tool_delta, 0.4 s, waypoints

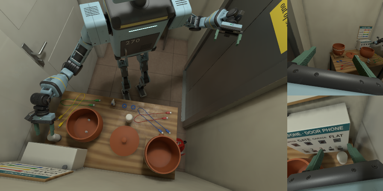R -512 907 105, -2 61 -79, -100 -1 2, 70. L 525 619 600, -40 7 -91, -89 19 41, 110. Base. Camera 1103, 7 93 37, 100 -7 0

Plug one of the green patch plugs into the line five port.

R437514528491495509500 L500500500 B500500500
